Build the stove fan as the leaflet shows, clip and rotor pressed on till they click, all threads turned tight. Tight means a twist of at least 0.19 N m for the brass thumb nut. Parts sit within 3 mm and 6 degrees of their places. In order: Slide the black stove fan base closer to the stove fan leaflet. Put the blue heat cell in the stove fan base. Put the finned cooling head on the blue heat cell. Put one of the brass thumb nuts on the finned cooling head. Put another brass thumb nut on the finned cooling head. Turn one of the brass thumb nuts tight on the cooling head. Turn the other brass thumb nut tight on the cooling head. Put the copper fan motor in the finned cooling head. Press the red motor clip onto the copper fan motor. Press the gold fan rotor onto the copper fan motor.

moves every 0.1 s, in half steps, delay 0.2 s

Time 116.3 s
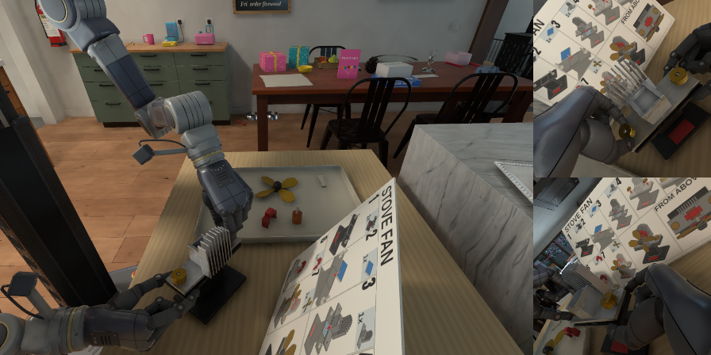C534 R463603322557517580581501442029t514518624i514578625m506545563r490543556l478541551e342577322 L481596346500600501443500582008t515469624i519437625m506456566r490460558l479459553e426570429

L496500500500416500500
L496500498500396500500i501500500
L498498499500390500500t502504500i498497500m500500502r500500502l500500502
L500498500501390498500t502505500i496498500m500500503
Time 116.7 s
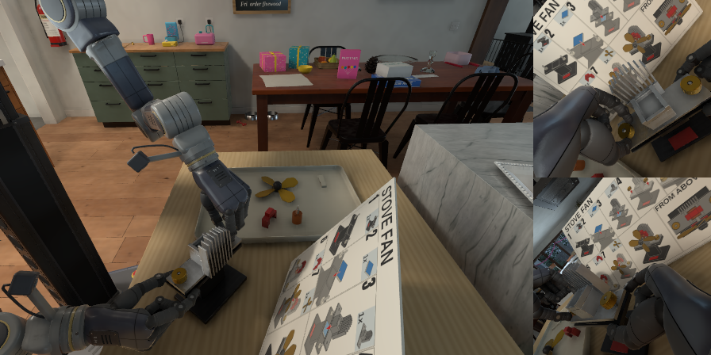C534 R463603322557518580581501442029t514518624i514578625m506545563r490543556l478541551e342577322 L480596346499600500411499546008t511469623i527437625m506456568r490460560l478460554e423571424

L501498503501390498500t502505500i495498500m500500504r500500502l501501502e525466422
L499498502501390498500t502502501i493499501m500500504r500500502l501501503
L499496502503398499500t502497501i491498500m500500504r500500504l500501504
L497496501503434499500i494501500
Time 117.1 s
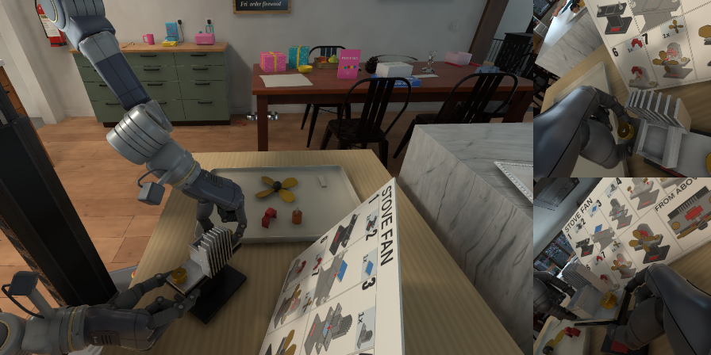C534 R463603322557517580581501442029t514518624i514578625m506545563r490543556l478541551e342577322 L480597346499600499403499475013t513474623i523435625m506456571r490460562l479460556e426567413

L497496501501480498500t502491498i498509497m500500501l500500501
L498498504500536500500t504474491i504527490m500500497r500500498l501500498
L498500504500584500500t504470487i505531486r500500497
L497498503500604500500t502479493i503522492m500500497l501499497
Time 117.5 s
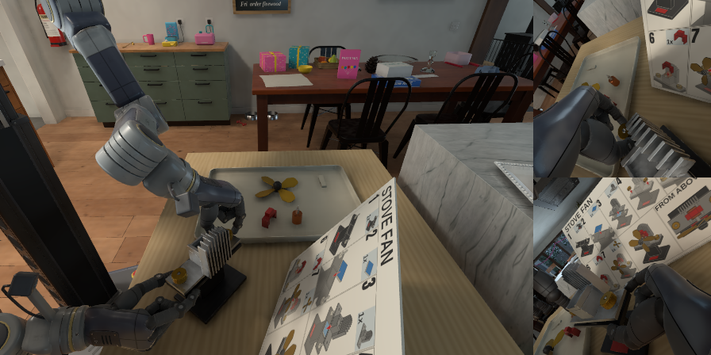C534 R463603322557517580582501442029t514518624i514578625m506545563r490543556l478541551e342577322 L480596345500600500417500444008t515469624i516436625m506456574r490460566l478461559e428560401

L497498501500606500500t502480493i501520492m500500497r500500497e486534583
L497498501500606500500t501482494i501519493m500500497l501500498
L497498501500608500500t501484494i500516494m500500497r500500497l500500498
L497498501498608499500t501487496i501514496m500500497r500500497l500500498
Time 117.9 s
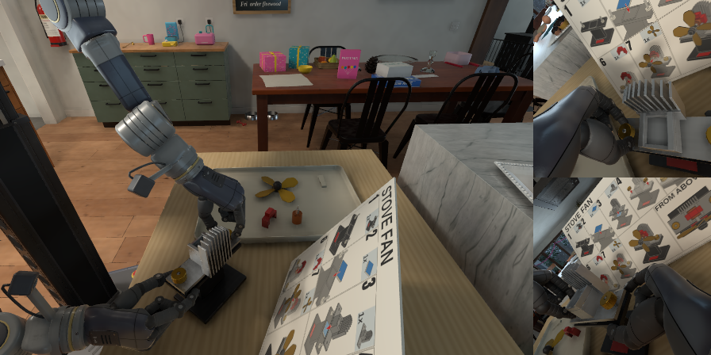C534 R463603322557517580581501442029t514518624i514578625m506545563r490543556l478541551e342577322 L480596346499600501402499518007t515468624i517437625m506456570r491460562l479460556e425569418

L499498502498600499500t501491497i502509497r500500498
L500498500498564499500t500497499i501503499m500500501r500500501l500500501
L498498499498520499500t499501500i501500500
L496498500500464500500t499501500i500498500
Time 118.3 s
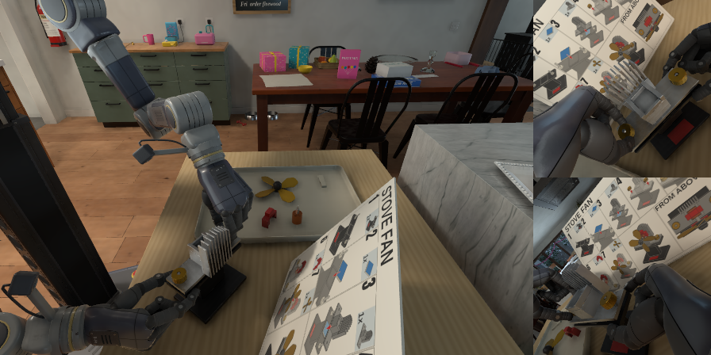C534 R463603322557518580581501442029t514518624i514578625m506545563r490543556l478541551e342577322 L480596346500600500443500582008t516469624i516436625m507456567r491460559l479460554e426570429

L497500501502416501500t500502500i500497500e487504478
L498498499502396501500t500501500
L498498499501392498500t500501500
L499498502501392498500
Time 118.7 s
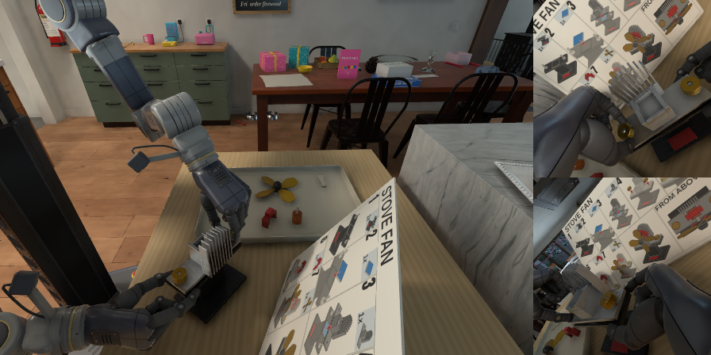C534 R463603322557517580581501442029t514518624i514578625m506545563r490543556l478541551e342577322 L480596346499600500416499554012t515471624i516433625m506456568r491460561l479460555e424571427

L499498502501392498500t500502500i500501500m500500502r500500502l500500501
L498498499501392498500i499500500l500500502
L498498499502400501500t499498501i499502501m500500506r499500505l500501504
L497498501502436501500t500496500i500503500m500500504
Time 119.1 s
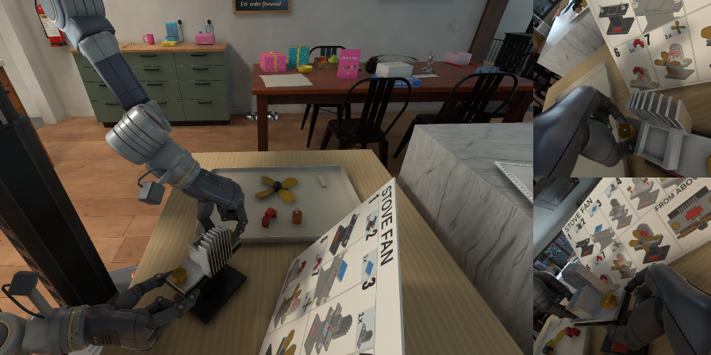C534 R463603322557517580581501442029t514518624i514578625m506545563r490543556l478541551e342577322 L480596346500600500406500465013t515473624i516433625m507456570r491460562l479460556e427564408

L497498503501480498500t502480494i503520494m500500501r500500501l501500500
L498498504500538500500t504465485i506534484m500500497r500500497l501500497e504518534
L498498504499584502500t503473489i505527488
L498498504500604500500t501482494i503518493m500500497r500500497l501500497
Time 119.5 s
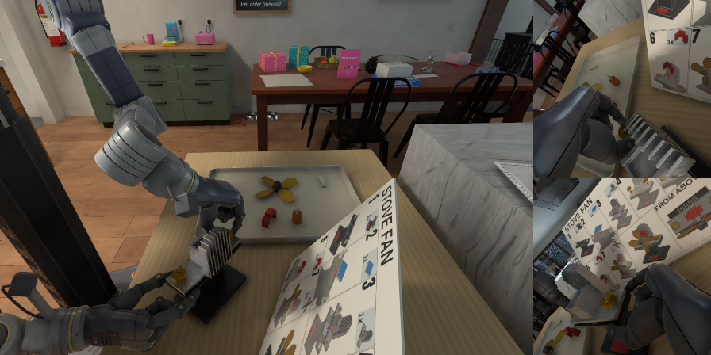C534 R463603322557517580582501442029t514518624i514578625m506545563r490543556l478541551e342577322 L480596346500600500413500451006t516468624i516437625m507456572r490460564l479461558e428562404

Rt503534490i505465490 L497498501500608500500t500488496i502512496m500500497r500500497
L497498501500606500500t499489497i502511497m500500497l500500498
L497498501500606500500t499491498i501509498m500500497r500500497l500500498e493516564
L498498499498608499500t499492498m500500497l500500498
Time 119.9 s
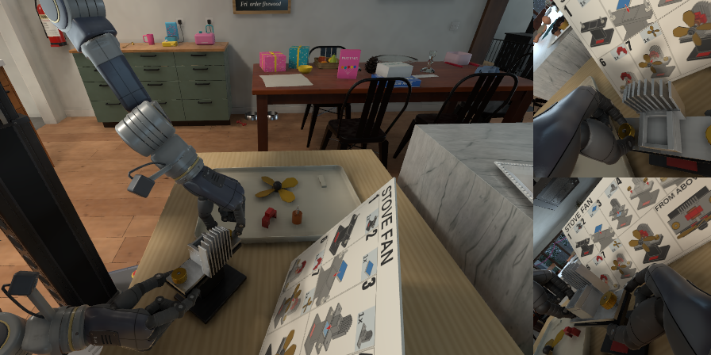C534 R463603322557518580581501442029t514518624i514578625m506545563r490543556l478541551e342577322 L480596346500600501404499528007t516468624i515436625m507456568r490460561l479461555e424570421

L500498500497600501500t500494498i501507498
L499498502498564499500t500498499i500502499m500500501r500500501l500500501
L499498502498520499500t501500500i500499500
L498498499500464500500t500501500i500498500m500500502
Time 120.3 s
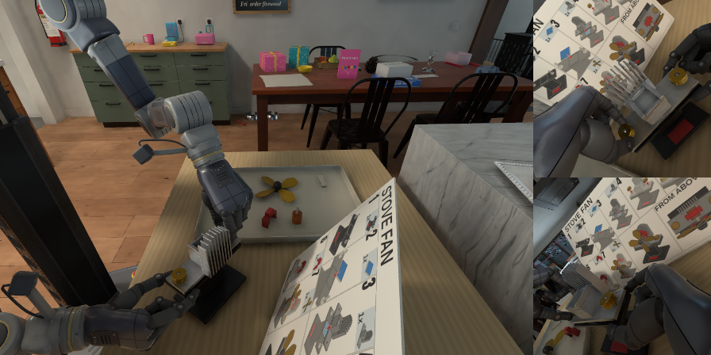C534 R463603322557518580581501442029t514517624i514578625m506545563r490543556l478541551e342577322 L480596346500600501443500582008t516469624i515436625m507456566r490460559l479461553e426570429

L498500499500416500500t500502500i500497500
L498500499500396500500
L498498499500392500500
L500498500501392498500t500501500e520476435
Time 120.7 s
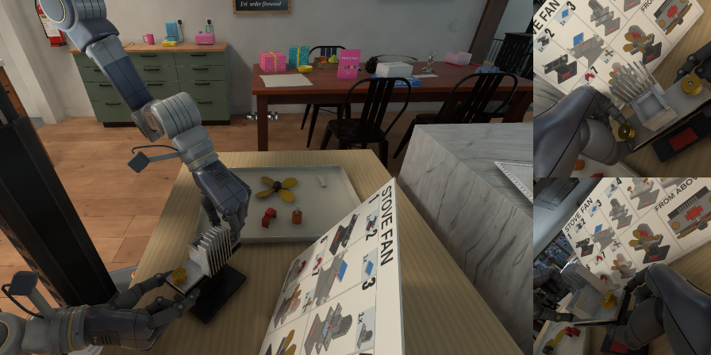C534 R463603322557518580581500442029t514518624i514578625m506545563r490543556l478541551e342577322 L480596346499600500416499554012t516472624i515433625m507456568r490460560l479461554e424571427

L499498502501392498500t500502500m500500502r500500502l500500502
L499496502501390498500m500501504l501501502
L497496501503400499500r500500502l501501502
L496496500503440499500m499501503r500500502l500500502
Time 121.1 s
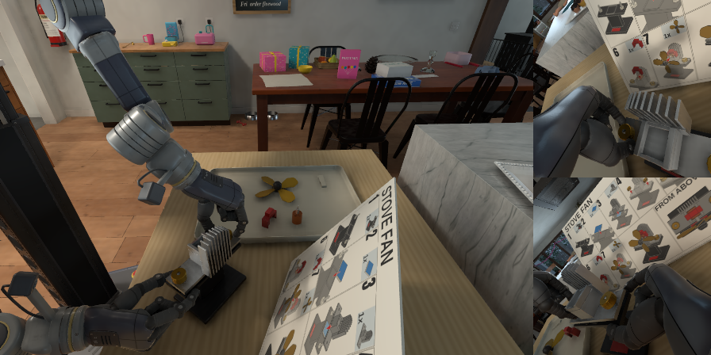C534 R463603322557517580581501442029t514518624i514578625m506545563r490543556l478541551e342577322 L480596346500600499406499465014t516473624i515432625m507457569r491460562l479461556e427564408

L497498501501480498500t500501500m499500502r500500502l500500502
hold
L497498501500500500500t500503500m500499501r500500502l500500502
Lm500499501
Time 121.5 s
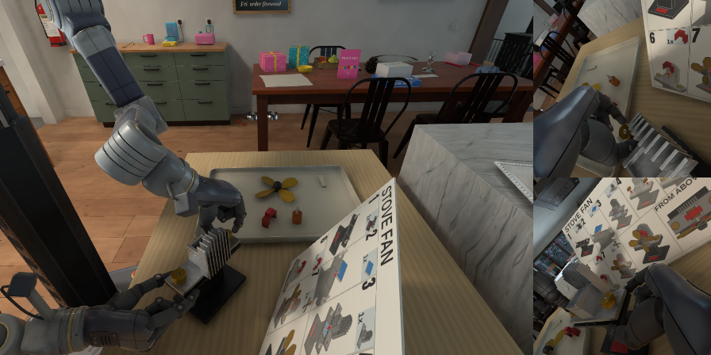C534 R463603322557517580581501442029t514518624i514578625m506545563r490543556l478541551e342577322 L480596346500600500419500441013t515473624i515432625m506457572r491461564l479462558e428560401

Lt500498501i500503501m500499502r499499502
L497500501500496500500
L497500501500500500500t501501500i500501500
L499500502500540500500t501490498i501510497m500500499r500500499l501499499
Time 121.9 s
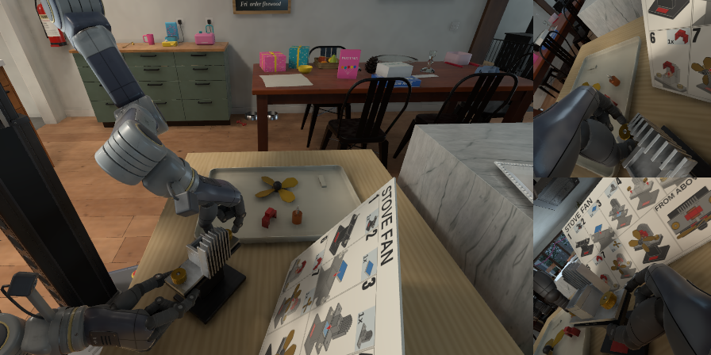C534 R463603322557517580582501442029t514518624i514578625m506545563r490543556l478541551e342577322 L480596346500600500420500440012t515472625i515434626m506456574r490460566l478461559e428560400

L499500502500584500500t500499500i500503499m500501500r501500500l501500500
L498498504500604500500m500501500e490542589
L497498503500606500500t500496499i501506499
L497500501500606500500t501487496i502513496m500500497r499500497l500500498
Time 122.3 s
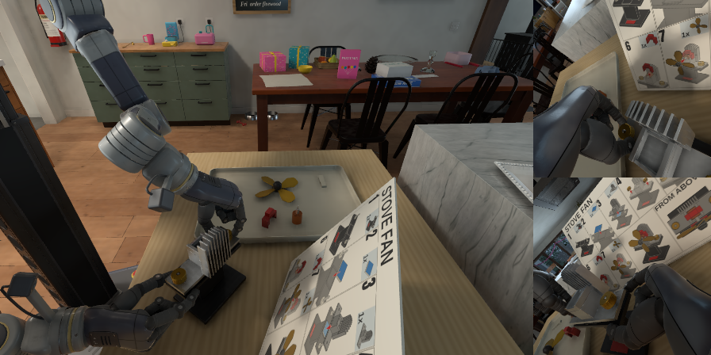C534 R463603322557517580581501442029t514518624i514578625m506545563r490543556l478541551e342577322 L480596346500600501401500488010t515471625i515435625m506457574r491460566l479461559e426567413

L497500501500606500500t501485495i502516495
L497498501500608500500t501489496i502512496m500500497l501500497
L497498501498600499500t500493498i501508498m500500498r500500498
L497496501498564499500t500497500i500503500m500500501r501500500l500500501
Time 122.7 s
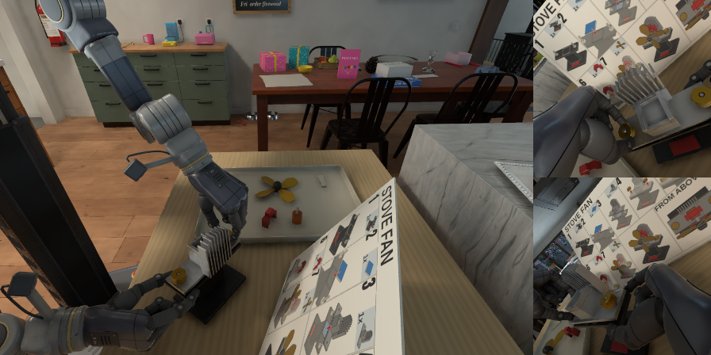C534 R463603322557517580581501442029t514518624i514578625m506545563r490543556l478541551e342577322 L480596346500600501417499556007t515469624i515436625m506457572r490460564l479461557e424571424

L497496501498520499500t501500500i500499500r500500501
L496498498500464500500t500501500i500498500r500500502
L496500498502416501500t500502500i500497500e490502477
L497500501500396500500i500498500
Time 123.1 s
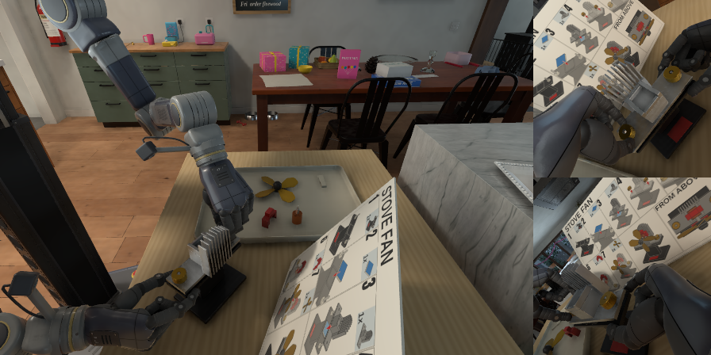C534 R463603322557518580582501442029t514518624i514578625m506545563r490543556l478541551e342577322 L480596346500600500434500575010t515471624i515435625m506457572r490460564l479461558e424571428

L499498502501392498500t500501500
L500498500501392498500t500501500
L500498500501392498500
L499498502501392498500t500501500m500500501l500500501
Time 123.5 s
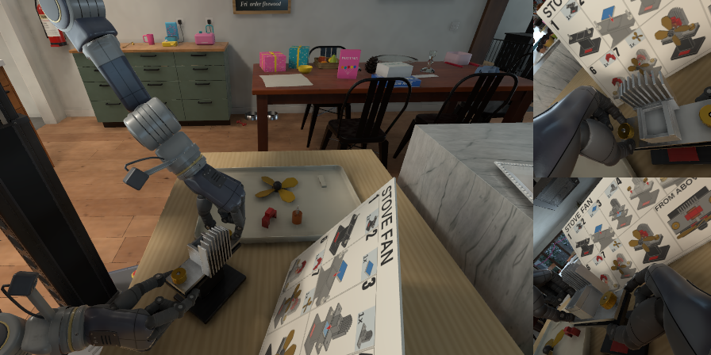C534 R463603322557517580581501442029t514518624i514578625m506545563r490543556l478541551e342577322 L480596346499600500401499516012t515472624i515432625m506457572r490460564l479461558e424570421

L497496501501398498500t500498500i500504500m500500502r500500502
L497496501502434501500t501491498i501508498m500500501r500500501
L497498501502480501500t502479493i503521493m500500498r500499498l501499498
L498498504500538500500t503470487i505531486m500500497r500500497e504518534
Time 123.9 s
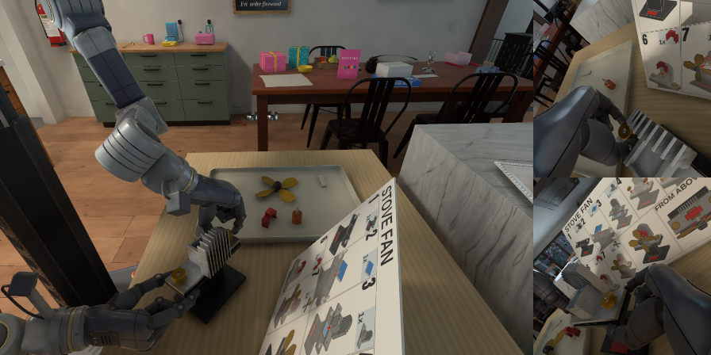C534 R463603322557517580582501442029t514518624i515578625m506545563r490543556l478541551e342577322 L480596345500600500418500443011t515471624i515434626m506457574r490460565l478461559e427562403

L498498504500586500500t502478492i504523491m500500497r500500497l501499497
L498498504500604500500m500500497r500500497l500500498
L497498501500606500500m500500497r500500497l500500498
L497498501500606500500t503480493i502521492m500500497r500500497l500500498
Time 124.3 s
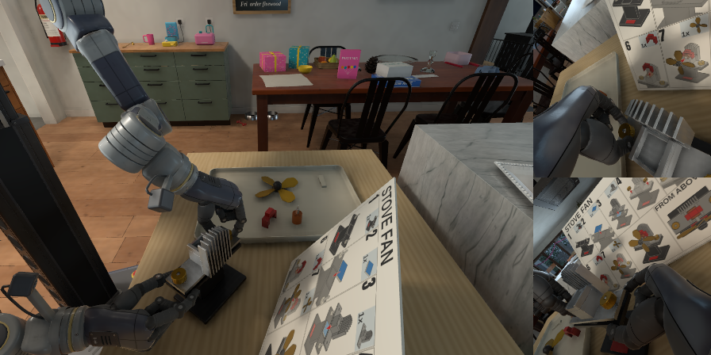C534 R463603322557517580581501442029t514518624i514578625m506545563r490543556l478541551e342577322 L480596346500600501401500488006t515468623i517436625m506457570r490460562l479460556e426567413

L497498501497606501500t503481494i501519493m500500497r500500497l500499498
L497498501497608501500t504483494i501518494m500500497l500499498e507504552
L497498501498600499500t503487496i501513496
L499498502499564497500t501495499i502505499m500500501r500500501l500501500
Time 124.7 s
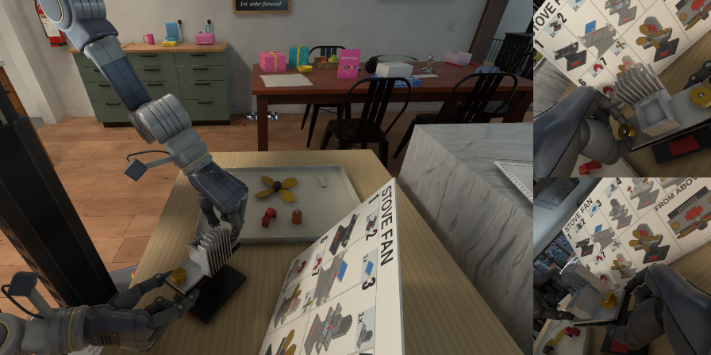C534 R463603322557517580581501442029t514518624i515578625m506545563r490543556l478541551e342577322 L480596346499600501417499556006t514468624i516436625m507457567r490460559l479460554e423571424

L498496499498520499500t499501500i502500500m500500502l500501501
L496498498500464500500t498502500i501498500
L496500500502416501500
L497500501500396500500
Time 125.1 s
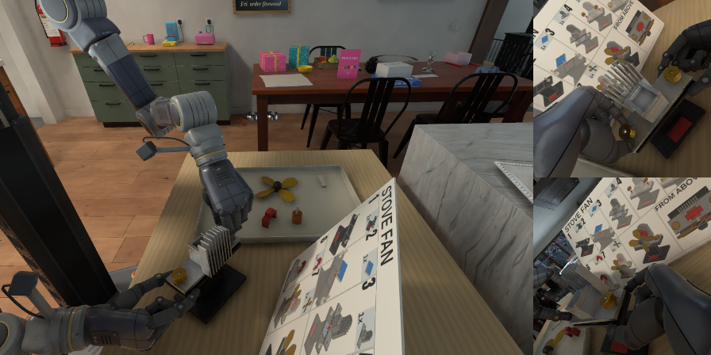C534 R463603322557518580581501442029t514518624i515578625m506545563r490543556l478541551e342577322 L480596346500600500440500580009t515470624i517435625m507457567r490460559l478460554e426570429

L500498500501392498500
L500498500501392498500
L499498502501392498500e523464421
L499498502501392498500t500502500m500500501r500500501l500500501
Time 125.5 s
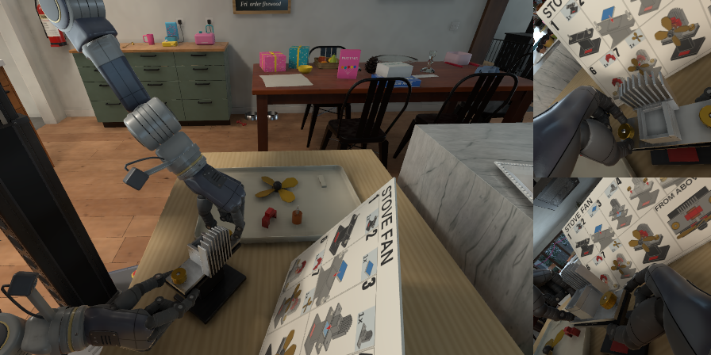C534 R463603322557517580581501442029t514518624i515578625m506545563r490543556l478541551e342577322 L480596345500600500401499516011t514471624i517433625m507457567r490460560l478460554e424570421

L499496502501398498500t501500500i498501500m500500507r500500507l501501506
L497496501500434500500t502500500i498502500
L497498501500480500500t501501500i498503500
L498500504502538501500t502486496i502513496m500499500r499500500l500499500
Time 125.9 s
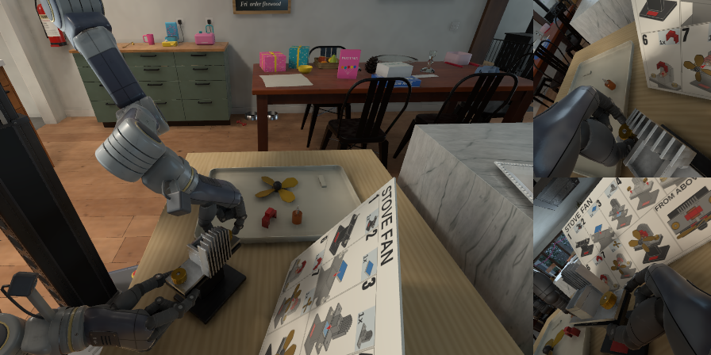C534 R463603322557517580582501442029t514518624i515578625m506545563r490543556l478541551e342577322 L480596345500600500420500440011t514471624i516434625m507457573r491460565l479461559e428560401

L498500504502584501500t504471489i505527489m500500497r500500497l500500498
L497500503500604500500t504466485i506532485l501500497
L497498501498608499500t504469486i503530486m500500497r500500497l501500497e486538587
L497498501500608500500t507469486i500531485m500500497r500500497
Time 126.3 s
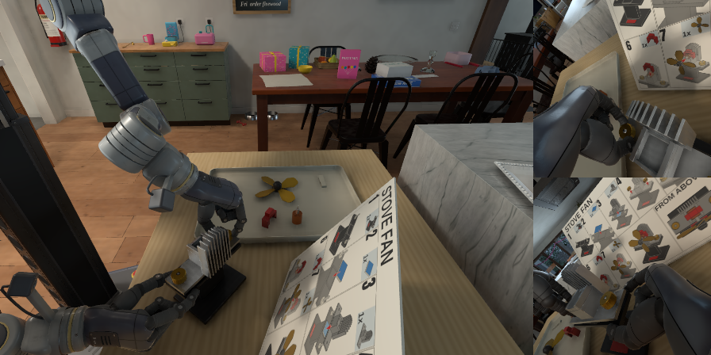C534 R463603322557517580581501442029t514518624i514578625m506545563r490543556l478541551e342577322 L480596346500600501403500477006t514468623i521437625m507457572r490460564l479461558e427564408

L499498502500606500500t508471487i503528487m500500497r500500497l500500498
L499498502499606502500t507475490i503524490m500500497r500500497l500500498
L499498502498600499500t505483494i502516494
L500498500498566499500t500494499i502506499m500500501r500500501l500500501
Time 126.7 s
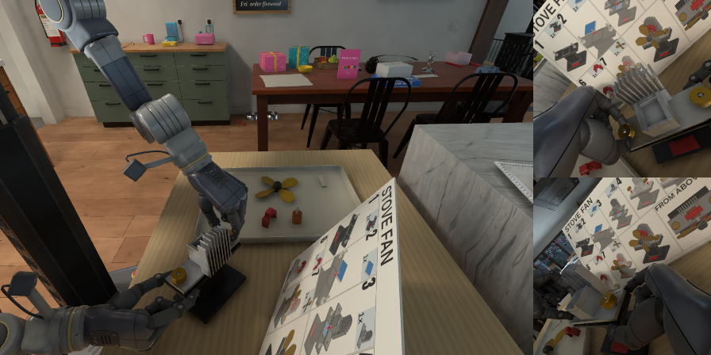C534 R463603322557517580581501442029t514518624i514578625m506545563r490543556l478541551e342577322 L480596346500600501417499556006t514467623i516437625m507457568r490460561l479461555e424571424

L498498499498520499500t497500500i501500500
L496498498500462500500t497501500i501498500
L496500500502416501500t498501499i500498500
L497500501500396500500e494498463
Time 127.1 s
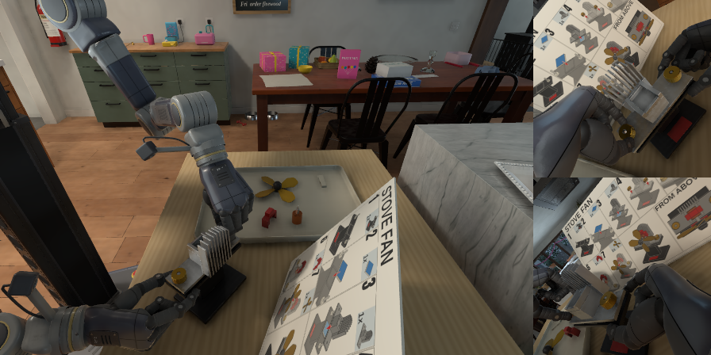C534 R463603322557518580581501442029t514517624i514578625m506545563r490543556l478541551e342577322 L480596346500600500440500580009t514470624i516435625m507457568r491460561l479461555e426570429

L499498502501392498500
L501498503501392498500
L499498502501392498500
L497498501501392498500t500502500m500500501r500500501
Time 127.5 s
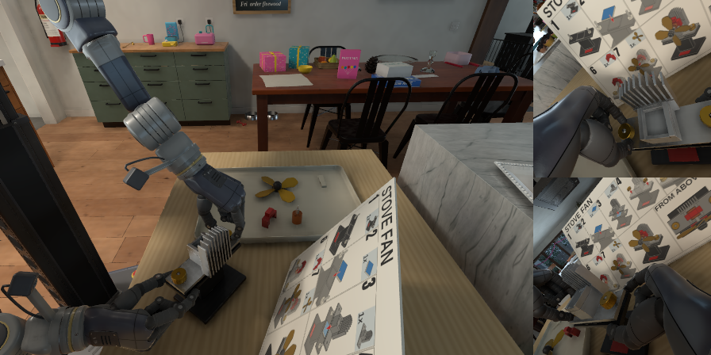C534 R463603322557517580581501442029t514518624i514578625m506545563r490543556l478541551e342577322 L480596346499600500400499505011t513471623i516433625m507457569r491460561l479461556e425569417

L497498501501400498500t501503501i500501500m500500502r500500502l500500501
L497496501502438501500
hold
L497498501500498500500t501502500
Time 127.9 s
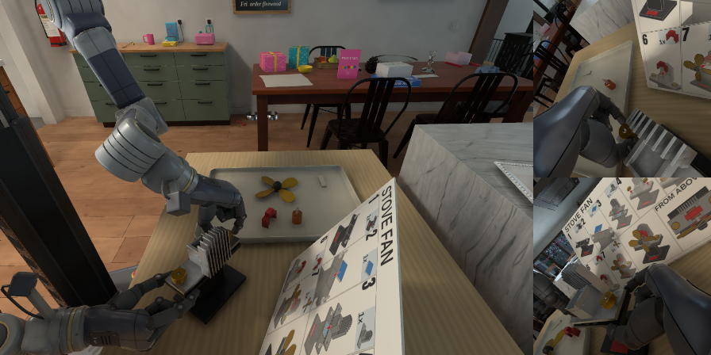C534 R463603322557517580582501442029t514518624i514578625m506545563r490543556l478541551e342577322 L480596346500600500417500444012t513472623i516434625m507457570r491460563l479461556e427562403

hold
Lt502498500i499502500m499500504r500500503l500500503
L497500501500496500500t502496500i499504499m499500503
L497500501500500500500t503481495i502518494m500499500r499499500l501500500
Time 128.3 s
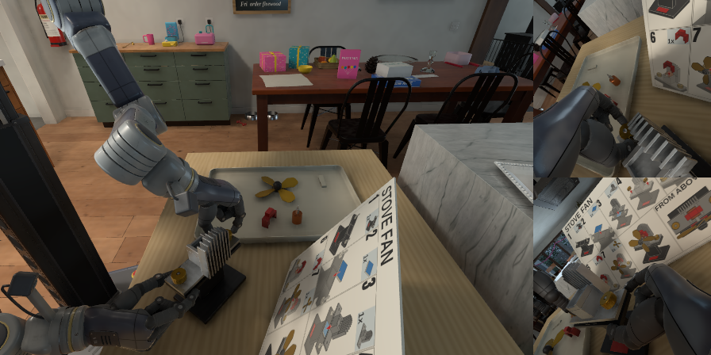C534 R463603322557517580582501442029t514518624i514578625m506545563r490543556l478541551e342577322 L480596346500600500420500440012t513472623i516434625m507457571r491460563l479461557e427560400

L499500502500540500500t504468486i505532485m500500497r500500497l501500497e503518536
L501500503500584500500t503476490i505526489m500500497r500500497
L498498504500602500500t503476491i504526490m500500497r500500497l501500497
L499498502500606500500t505474489i499527488m500500497r500500497
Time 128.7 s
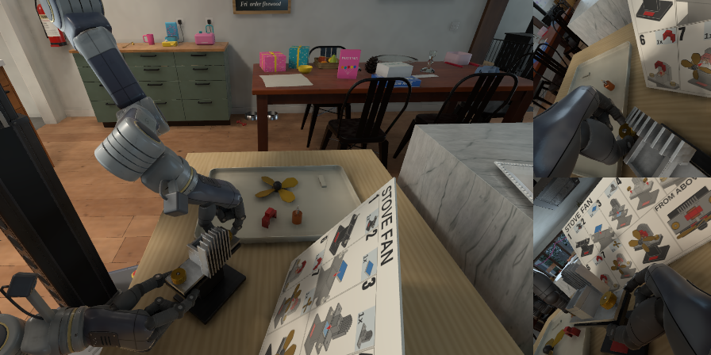C534 R463603322557517580581500442029t514518624i514578625m506545563r490543556l478541551e342577322 L480596346500600501405500467005t513467623i521437625m506457571r490460563l479461556e427564408

L498498499500608500500t512468484i493531483m500500497l500500498
L498498499500606500500t516467483i495532481m500500497r500500497l500500498
L498498504499606502500t517469486i501529485m500500497l500500498e508504551
L498498504497600501500t512477492i502520492
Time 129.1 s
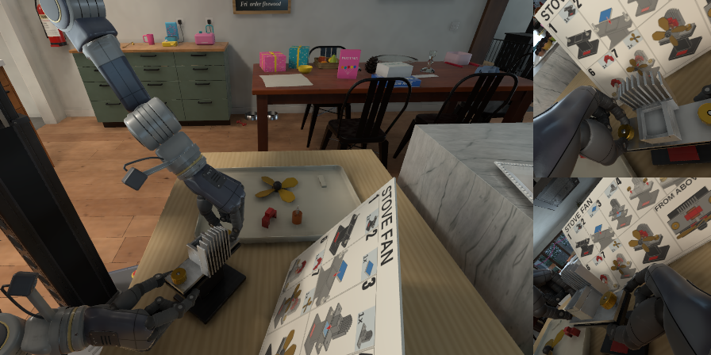C534 R463603322557517580581501442029t514518624i514578625m506545563r490543556l478541551e342577322 L480596345500600501412499547005t508467623i517439624m506457567r491460560l479461554e423571424

L499498502498564499500t500491498i502508498m500500501r500500501l500500501
L497498501500520500500t491499499i501501500m500500502
L496500500500464500500t491501499i501500500
L497500501500416500500t495502499i501498500
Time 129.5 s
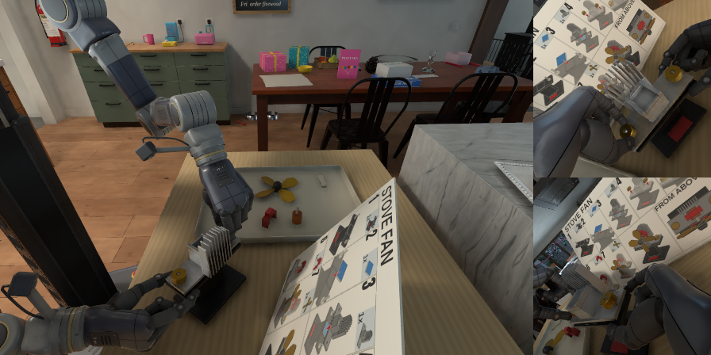C534 R463603322557518580582501442029t514518624i514578625m506545563r490543556l478541551e342577322 L480596346500600501443500582007t512469624i517436625m506457566r491460560l479461554e426570429

L499500502500396500500
L499500502501392498500i501499499
L499498502501392498500
L500496500501394498500i500501499e525464422
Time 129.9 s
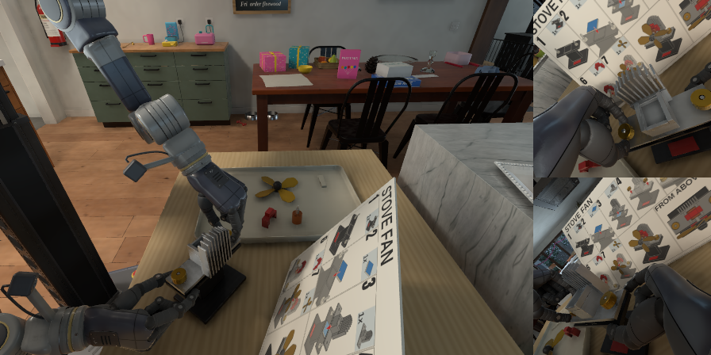C534 R463603322557517580581501442029t514518624i514578625m506545563r490543556l478541551e342577322 L480596346500600501403499525011t507471623i518434625m506457567r491460560l479461554e423570421

L500498500500394500500
L499498502500400500500t508500502i496499501m500500507r499499506l500500506
L496498500500434500500
L497496501500480500500i497501501l500500504
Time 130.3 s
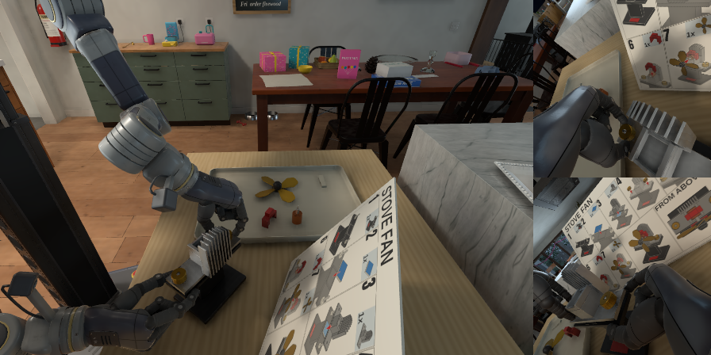C534 R463603322557517580582501442029t514518624i514578625m506545563r490543556l478541551e342577322 L480596346500600500415500448011t509471623i517434625m506457569r490460561l479461555e428562403

L499498502500538500500t503498500i500501500
L500500504500584500500t501493498i501507498m500500499r500500499l500500499
L498500504500604500500t500500499i500503500m500500501r500501500l501500500
L499498502500608500500t500499500i500501500e487536585
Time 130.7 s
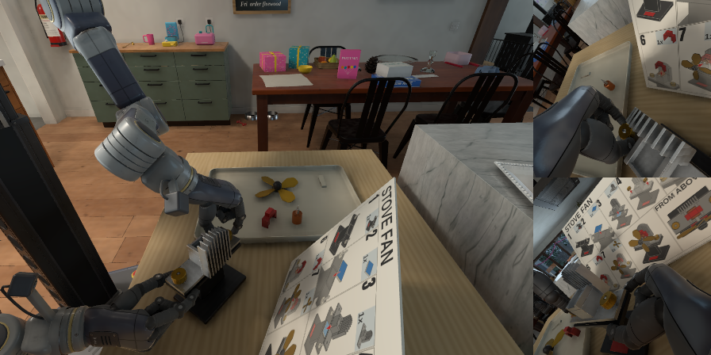C534 R463603322557517580582501442029t514518624i515578625m506545563r490543556l478541551e342577322 L480596345500600501409500458010t515470625i515433626m506457574r490459566l478461559e427562403

L499498502498608499500t500493498i501507498m500499500r500500499
L497500501497606501500t500485496i502513496m500500497r500500497l500500497
L497498501499606502500t500483495i502515495
L499496502498600499500m500500497r500500497l501500497
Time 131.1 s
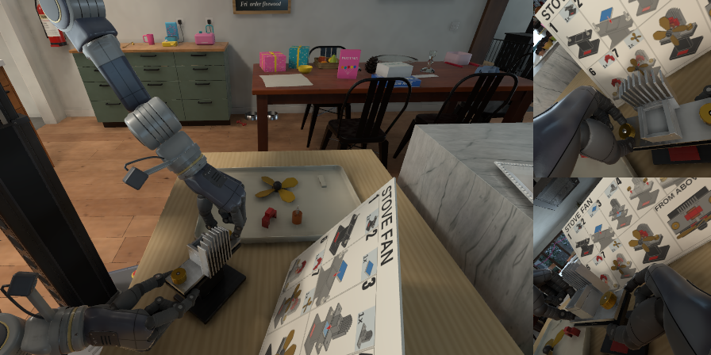C534 R463603322557517580581501442029t514518624i515578625m506545563r490543556l478541551e342577322 L480596346500600501407499538008t516469624i515435625m506456574r490460565l479461559e424570421

L500496500496562498500m500500497r500500497l501499498
Lt500487496i502513496m500500497l501499498
Lt500488497i502512497m500500497r500500497l500500498
L498496499500500500500t500489497i502511497m500500497l500500498
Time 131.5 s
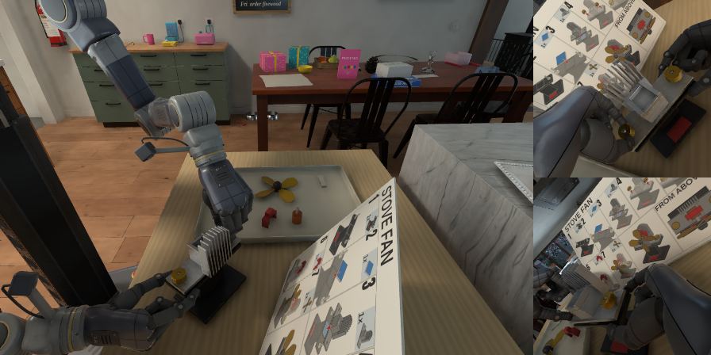C534 R463603322557518580581501442029t514518624i515578625m506545563r490543556l478541551e342577322 L480596346500600500443500582007t516468624i515436625m507456570r490460561l479460555e425570429

Lt500490497i502510497m500500497r500499497l500500498
L497498501t499493498i501507498
L497498501500504500500t500498499i500502499m500500501r500500501l500500501
L497498501500500500500t500501500i500499500m500500502
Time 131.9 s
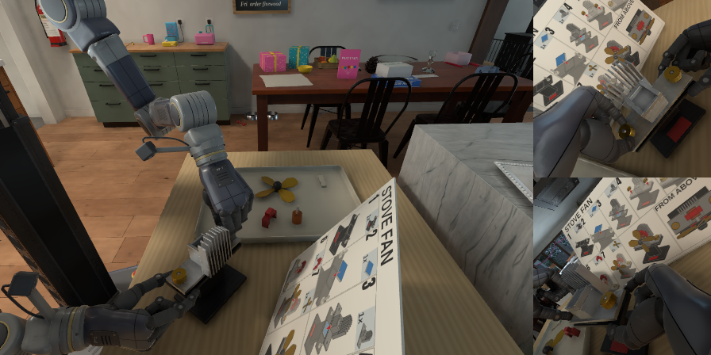C534 R463603322557518580581501442029t514518624i514578625m506545563r490543556l478541551e342577322 L480596346500600500443500582007t516468624i515436625m507456566r490460558l479460553e425570429

L497500501500460500500t500502500i500498500e494502493
L497500501500416500500t500502500i500497500
L497498501501396498500
L498498499501392498500
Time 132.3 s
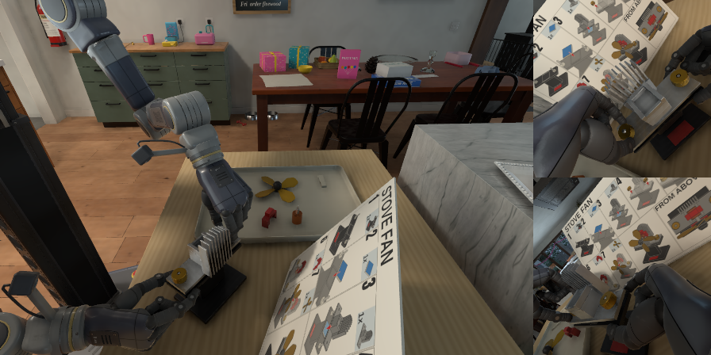C534 R463603322557518580581501442029t514518624i514578625m506545563r490543556l478541551e342577322 L480596346499600500421499561011t515471624i515433625m507456567r490460560l478460554e424571427

L500498500501392498500t500502500
L499498502503400499500t500499500i500502500m500500507r500500506l501501506
L499498502503434499500i500503500
L497498501500480500500
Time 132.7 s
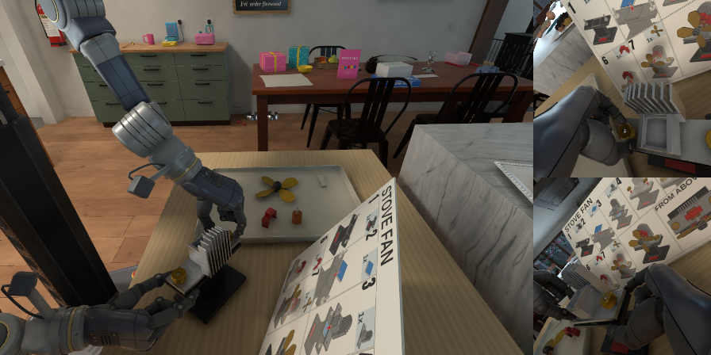C534 R463603322557517580581501442029t514518624i515578625m506545563r490543556l478541551e342577322 L480596346500600500401500486013t515472624i515432625m507457569r490460561l478461555e425567413

L498500504499538502500i500499500l500500501e502512533
L498500504500584500500t500491498i501508498m500500499l500500499
L498498504500604500500t502480493i503519494m500500497r500500497l500500497
L498498504500608500500t503470487i505529488l501500497
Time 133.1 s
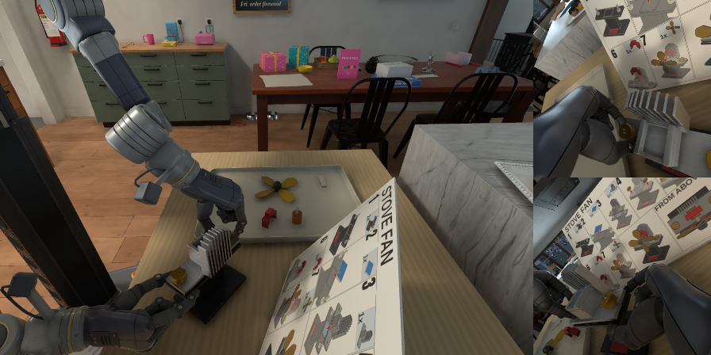C534 R463603322557517580582501442029t514518624i515578625m506545563r490543556l478541551e342577322 L480596346499600500400499497011t516471624i515433625m507456574r490460566l479461560e426567413

L497498501498608499500t502471487i505529487m500500497r500500497
L498496499498600499500t501473489i505528489m500500497r500500497l501499497
L500496500498562499500t501475490i505526490m500500497
Lt501477491i504523491m500500497r500500497l500500498
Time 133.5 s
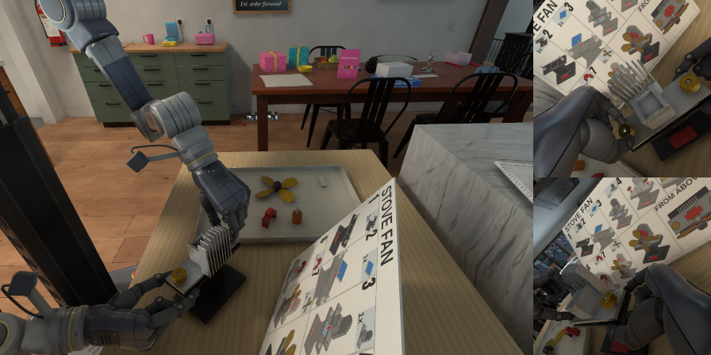C534 R463603322557518580581501442029t514518624i514578625m506545563r490543556l478541551e342577322 L480596346500600501429499571005t517467623i515436624m507456571r490460562l479461557e424571427

Lt501481493i502518493m500500497r500500497l500500498
L496496498t500486495i500513495m500500497l500500498
Lt500490497i500509497
L498498499500504500500t501496499i502503499m500500501r500500501l500500501
